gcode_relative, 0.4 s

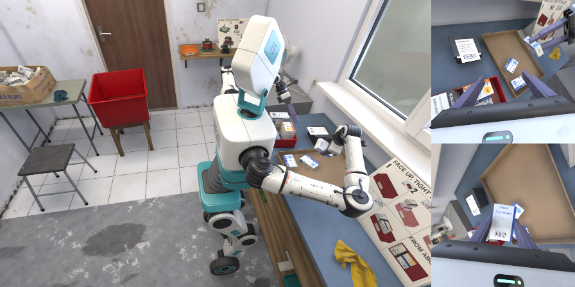R 505 4 182, 18 52 -84, -57 -64 -52, 59. L 437 237 202, 37 -57 -73, -37 -82 44, 108. Base. Camera -185 -707 955, 12 72 -68, 99 -15 1

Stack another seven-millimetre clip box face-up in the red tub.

T1 G91 G1 X-1.4 Y28.6 Z34.9 A14.9 B1.8 C1.9 S48.9
T2 G91 G1 X14.2 Y-25.2 Z27.3 A-13.4 B-8.0 C-3.3 S109.1
